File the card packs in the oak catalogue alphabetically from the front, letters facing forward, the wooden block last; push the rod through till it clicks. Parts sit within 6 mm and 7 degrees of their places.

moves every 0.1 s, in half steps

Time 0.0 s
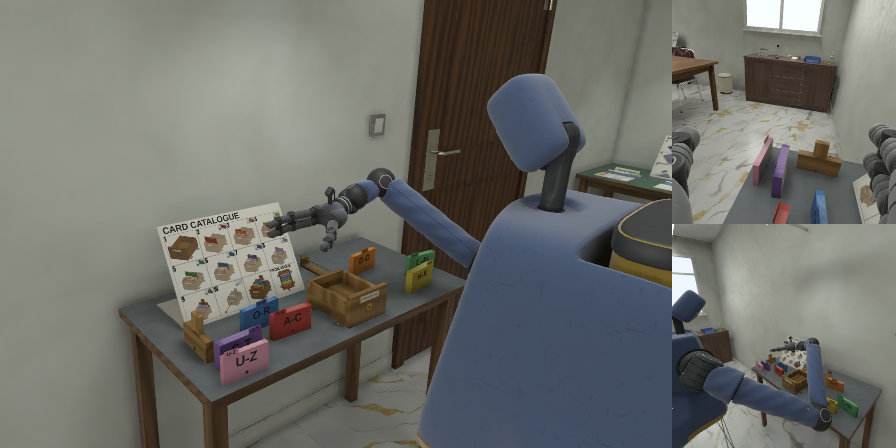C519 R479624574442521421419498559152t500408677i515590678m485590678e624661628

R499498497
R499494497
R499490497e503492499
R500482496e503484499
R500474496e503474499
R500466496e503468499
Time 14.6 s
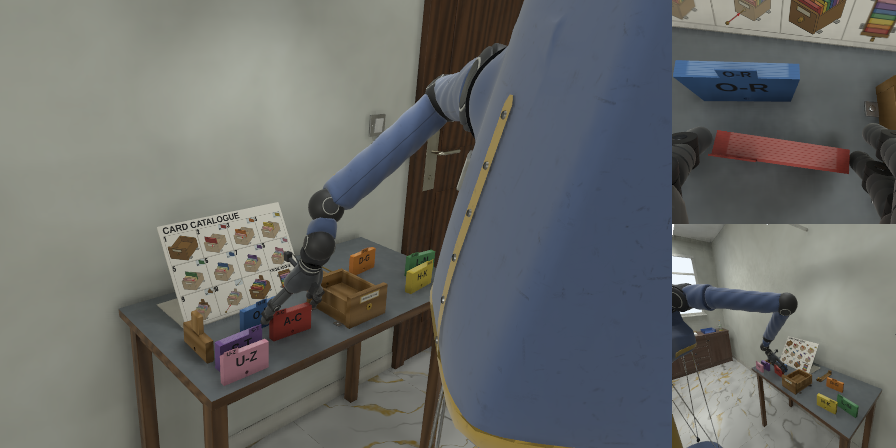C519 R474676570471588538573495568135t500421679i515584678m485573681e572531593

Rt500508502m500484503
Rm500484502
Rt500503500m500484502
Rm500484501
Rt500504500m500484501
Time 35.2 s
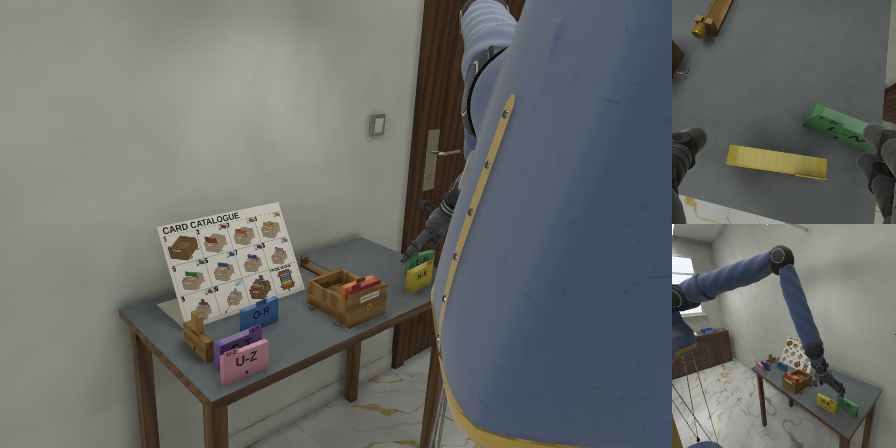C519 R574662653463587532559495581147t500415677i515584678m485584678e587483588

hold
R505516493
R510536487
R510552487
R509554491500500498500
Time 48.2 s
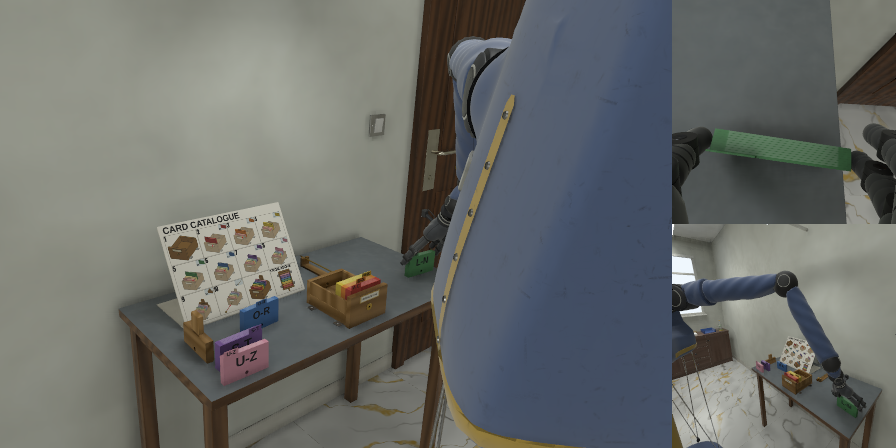C519 R581679680470586541575495566134t500422679i515584678m485572681e584507592

Rt500506501m500484502
Rt500505500m500484501
Rt500506500m500484501
Rt500509501m500484501
Rt500514502
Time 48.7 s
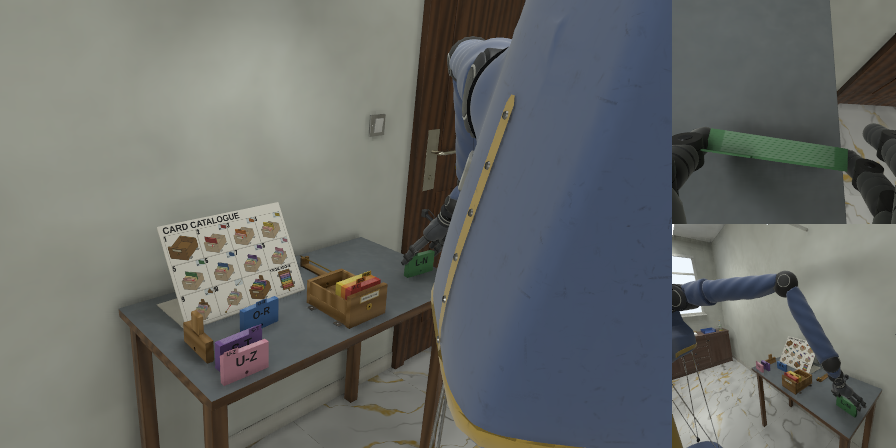C519 R581679680470586541575495566129t500423678i515584678m485565682e584507592

Rt500519503
Rt500520503
Rt500520503
hold
hold
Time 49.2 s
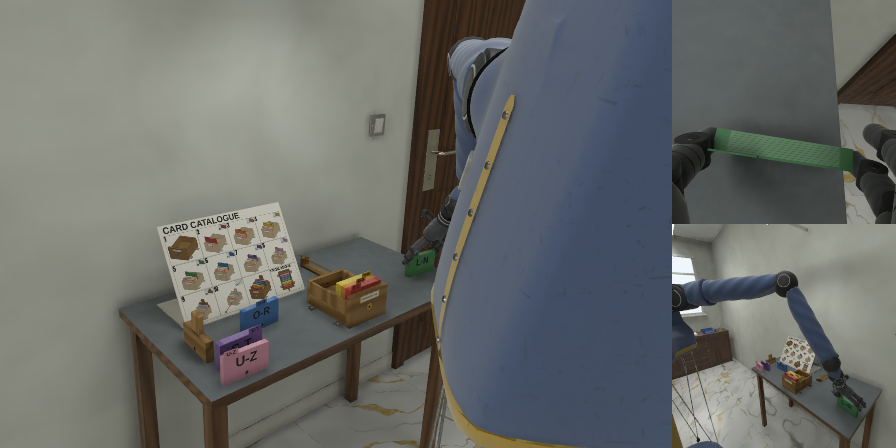C519 R581678680470586541575495566126t500429680i515584678m485570681e584507592

hold
R503496496
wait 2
R500496498
hold
R500484498
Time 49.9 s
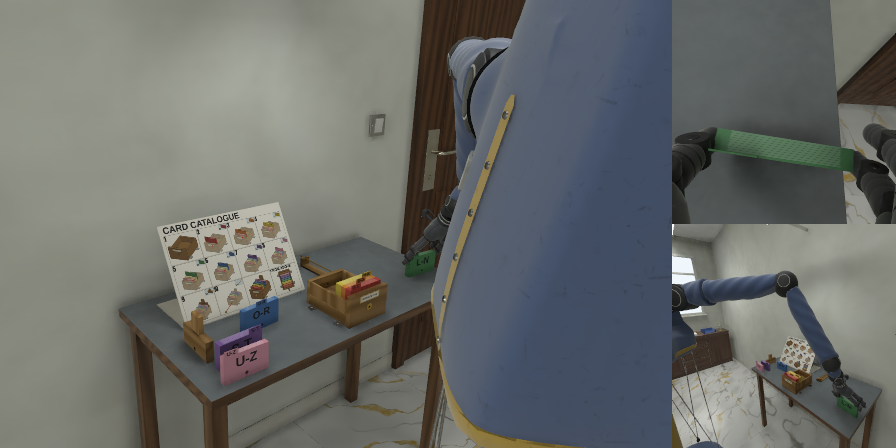C519 R582678680470586541575495566125t500429680i515584678m485570681e584507592

R500462498
R500432498
R501408496
R499392496
R495386493
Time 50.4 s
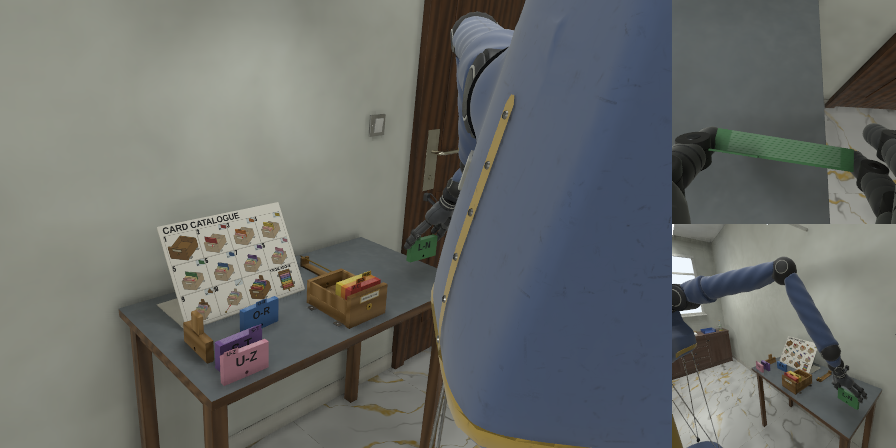C519 R581661680470586542575494566125t500429680i515584678m485570681e584490590

R481398479e503418480
R457422455498498500500
R436452433498496500500
R426478421500496500500
R422494418500496502500
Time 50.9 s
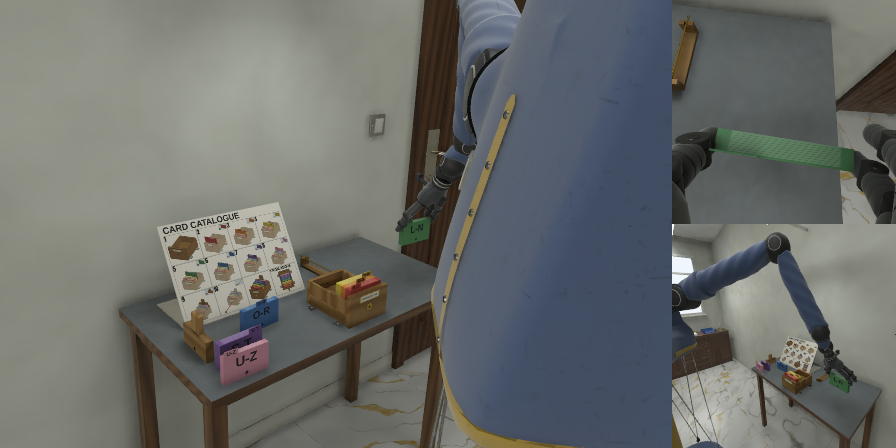C519 R571644669470586541574494567125t500430680i515584678m485571681e583468584

R422500417498494502500
R422496419
R420496416498496500500
R422496417498496500500e498494498
R422496417500496500500e502498498
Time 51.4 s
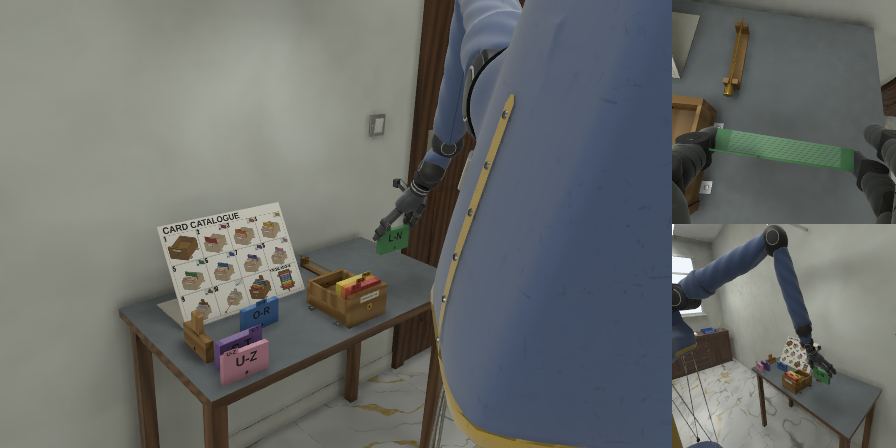C519 R549644645468586540572494570125t500430680i515584678m485571681e581461582

R422498417500496500500
R424498417498496500500
R424496419498496502500
R422496417498496502500
R426496419500496500500
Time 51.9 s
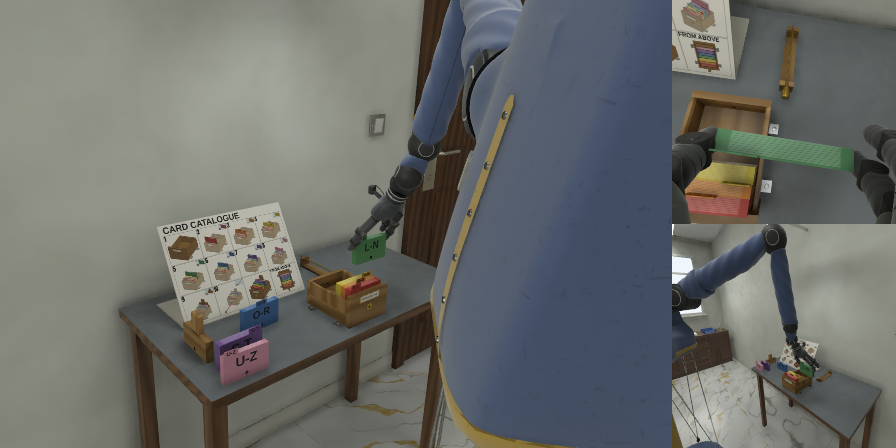C519 R530644626467586539570494572125t500430680i515584678m485571681e579459581

R431496424500496500500
R442496436498496502500
R455496450498496502500
R473496469
R490496484
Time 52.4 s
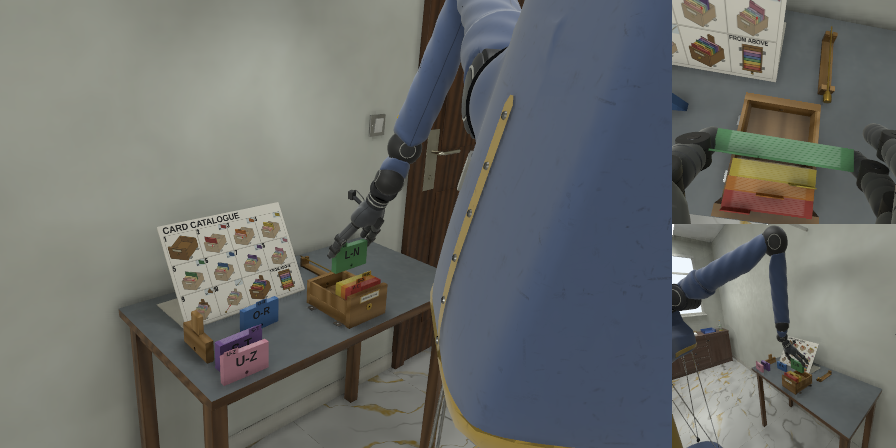C519 R514644609466586537567495574125t500430680i515584678m485571681e578461582

R499496494
hold
hold
R497502495507500493500
R493510495512500488500
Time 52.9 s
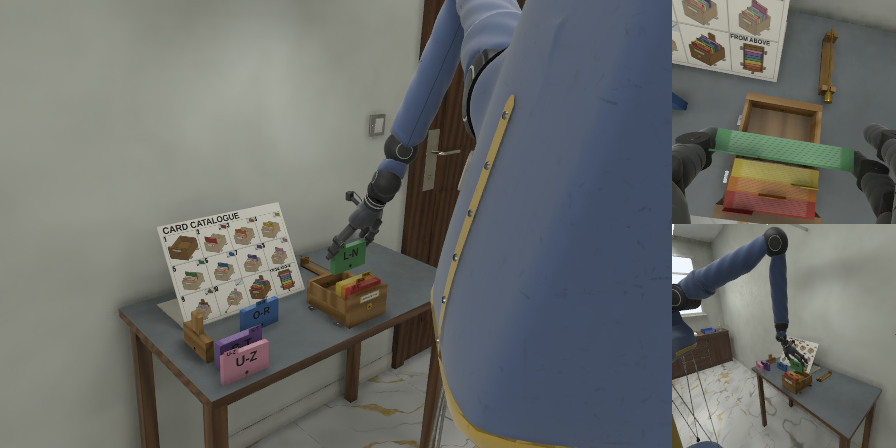C519 R513644608468586540567491574125t500430680i515584678m485571681e578462582

R493518493510500487500
R499520496508500491500
R501526496505500495500
R503528496505500497500
R501532494505500497500
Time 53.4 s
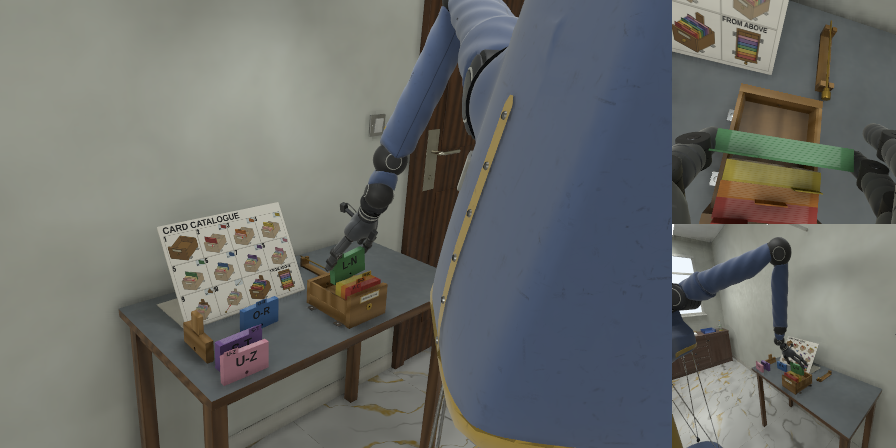C519 R513651608473586544566483573125t500430680i515584678m485571681e576471586

R501534492
R501530494502500498500
R501524496
R499514494
R497508493498500502500
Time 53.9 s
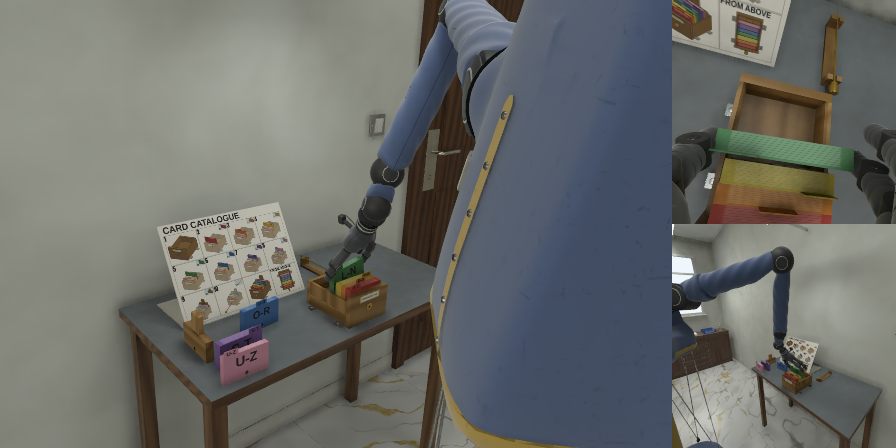C519 R512659607474585545565481573125t500430680i515584678m485571681e576480589

R503506496493500507500
R508508501490500513500
R512514504490500513500
R512518504492500511500
R510524500494500509500
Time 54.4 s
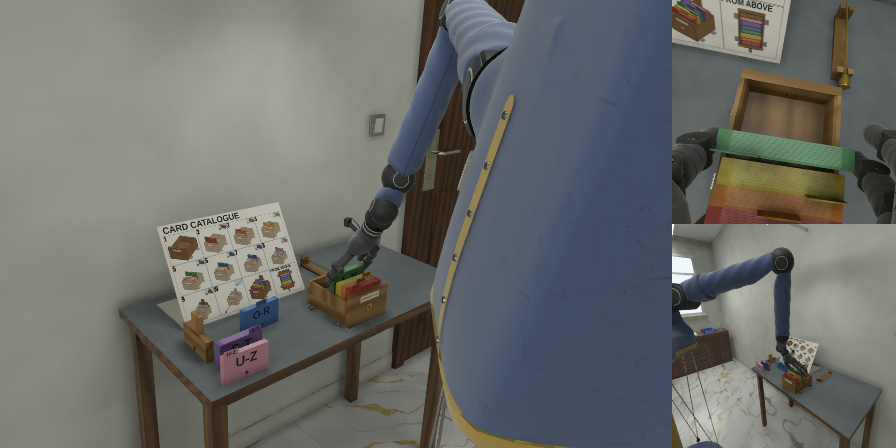C519 R514664607467586539567493574125t500430680i515584678m485572681e576481589

R511526498
R509520495498500502500
R507512493
R505506495
R503504496
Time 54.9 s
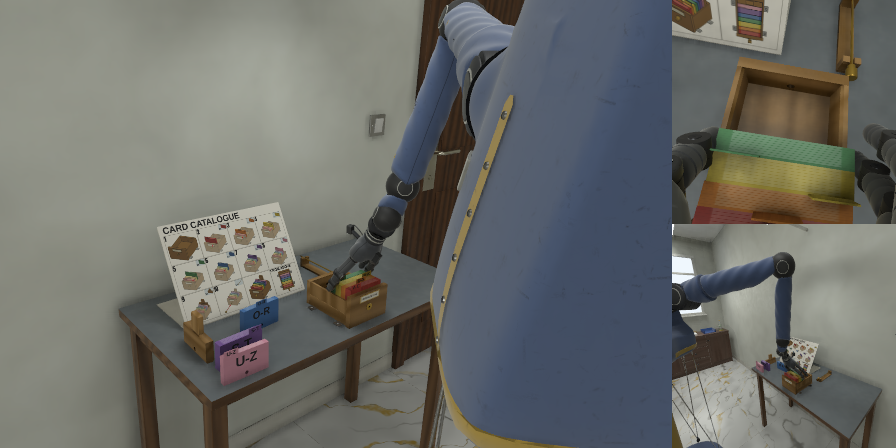C519 R515669607465586537567495574125t500430680i515584678m485572681e576486590

R503502496
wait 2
Rt500507501m500489502
Rt500499500m500499500
Rt500498500i500502500m500501500
Rt500497500i500503500m500502500
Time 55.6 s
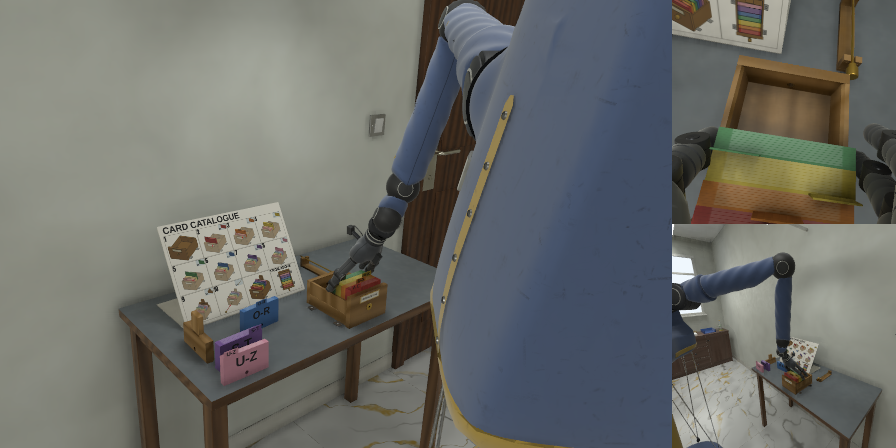C519 R515669607465586537567495574128t500429680i515585678m485573681e576486590

Rt500497500i500504500m500503501
Ri500501500m500503501
Rt500492499i500498500m500504499
R502492498t500491498i500496501m500504498
R502476498t500491497i500497500m500505497
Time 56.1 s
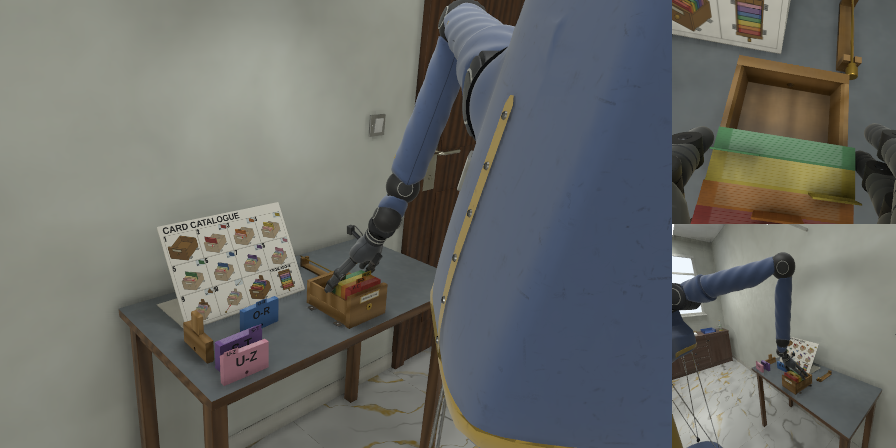C519 R515669607466586537567495574141t500419679i515585678m485579680e576486590

R499454496m500505498
R489430490t500497499
R474418484500498500500
R446438471500496500500m500501499e506470491
R419466461500496500500
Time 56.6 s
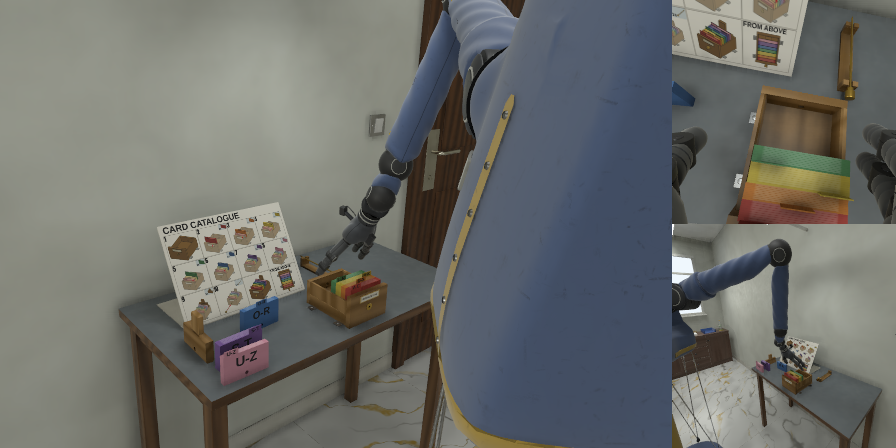C519 R507653602465586537566495575146t500415677i515584678m485583678e576473586

R406492454498496498500
R402500454498496498500m500501500
R402502452500494500500
R404500452500494500500
R404500452500496500500
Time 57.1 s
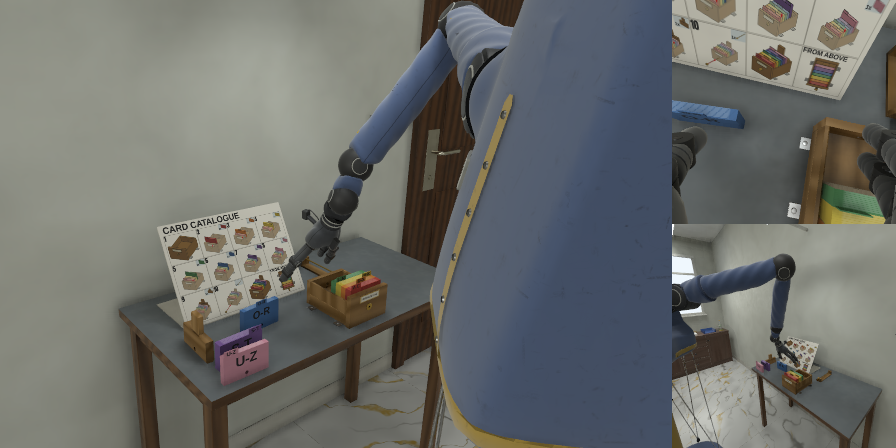C519 R481653590464587535562494578147t500415677i515584678m485584678e576487590

R403500450498496500500
R402502452498496498500
R404506454500496498500
R414516456500496500500
R425526462500496500500
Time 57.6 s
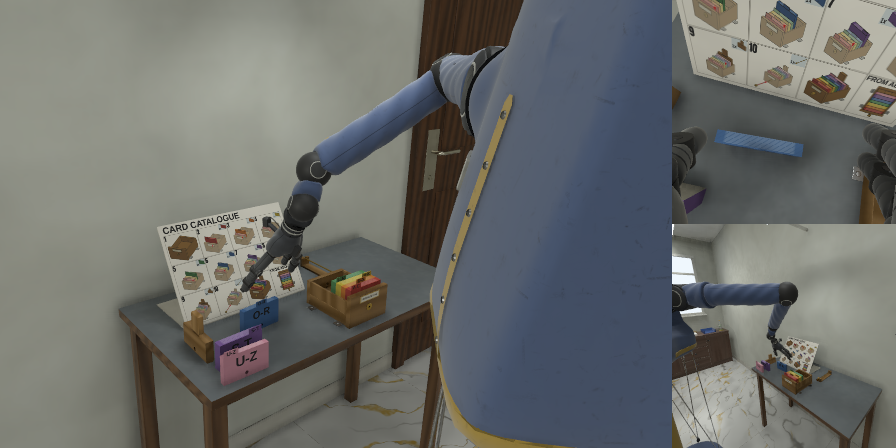C519 R456657578463587532559495581147t500415677i515584678m485584678e574518593

R452532472
R476532486
R495518493
hold
hold
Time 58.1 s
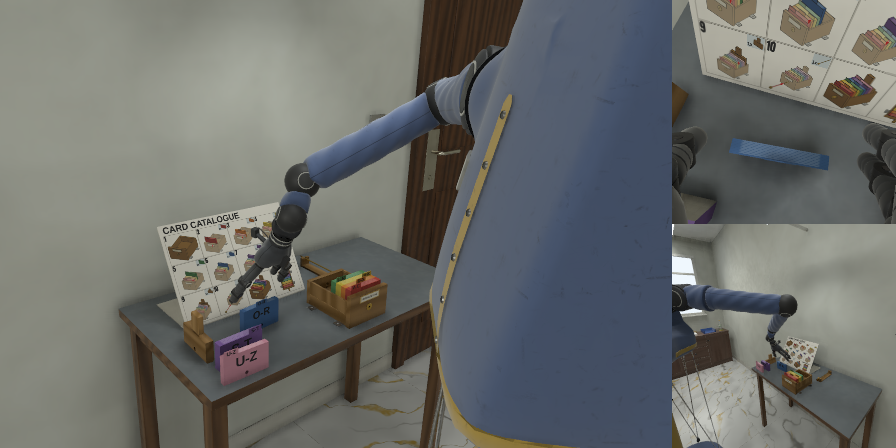C519 R451662575463587532558495581147t500415677i515584678m485584678e571533593

R502498498
R502500498
R503516496500502500500
R505532497500504500500
R505548497500504500500
